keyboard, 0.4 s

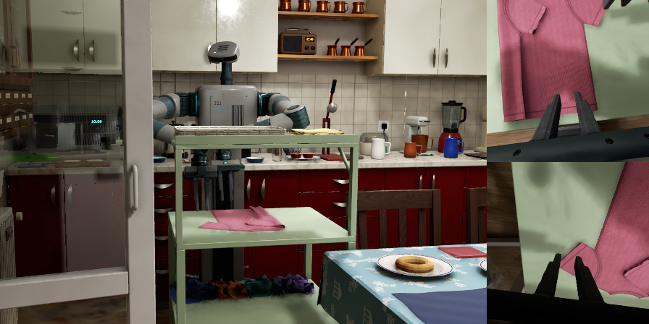R -160 437 2118, 7 94 -32, 98 0 20, 28. L -70 437 2335, 7 94 -33, -98 1 -20, 28. Base. Camera 1301, 0 12 99, 100 -1 0

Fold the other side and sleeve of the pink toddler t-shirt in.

R> d19 f31 s27 L> a29 f30 w6
